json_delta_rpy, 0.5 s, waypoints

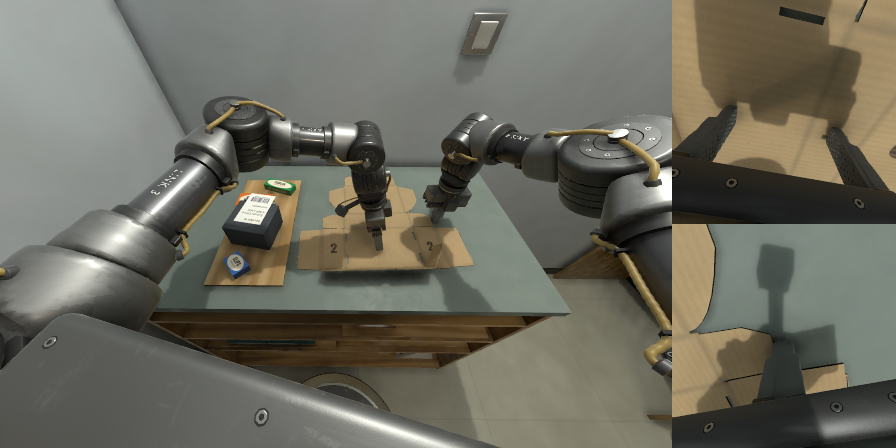R 659 -168 12, 0 0 -100, 26 -96 0, 0. L 557 2 17, 6 -22 -97, 97 24 0, 95. Base. Head 14 49. Camera 123 19 535, 63 16 -76, 25 -97 0

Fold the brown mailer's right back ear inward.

{"right": {"position": {"x": -0.1, "y": 5.2, "z": 9.3}, "rotation": {"roll": 0.3, "pitch": 0.2, "yaw": 0.1}}, "left": {"position": {"x": -0.8, "y": -0.4, "z": -10.1}, "rotation": {"roll": 0.1, "pitch": 0.0, "yaw": -0.3}, "grip": 0.87}, "base": {"forward": -0.1, "left": 0.0, "turn_left": 0.0}, "head": {"pan": -0.1, "tilt": 0.0}}
